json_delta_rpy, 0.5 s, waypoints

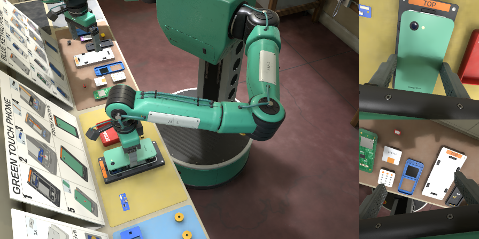R 437 -245 946, 0 0 -100, 0 -100 0, 110. L 655 162 862, 0 0 -100, -50 -87 0, 70. Base. Camera 1032 636 1680, -52 -40 -75, -61 79 1

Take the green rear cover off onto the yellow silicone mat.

{"right": {"position": {"x": -0.1, "y": -0.3, "z": 0.0}, "rotation": {"roll": 0.1, "pitch": -0.1, "yaw": 0.0}}, "left": {"position": {"x": 4.6, "y": 22.4, "z": 2.0}, "rotation": {"roll": 0.5, "pitch": -0.1, "yaw": 0.0}, "grip": 0.54}, "base": {"forward": 0.4, "left": 0.2, "turn_left": 0.0}}
